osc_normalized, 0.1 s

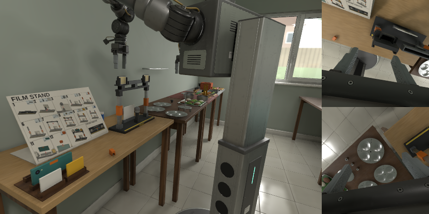R 543 -252 369, 0 0 -100, 0 100 0, 110. L 522 266 396, 1 1 -100, 54 -84 0, 73. Camera -455 720 417, 77 -60 -23, -61 -79 4

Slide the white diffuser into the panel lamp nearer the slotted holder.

[0.000, 0.000, 0.000, 0.000, 0.000, 0.000, -1.00, -0.093, 0.100, -0.064, 0.001, -0.001, 0.093, 0.41]
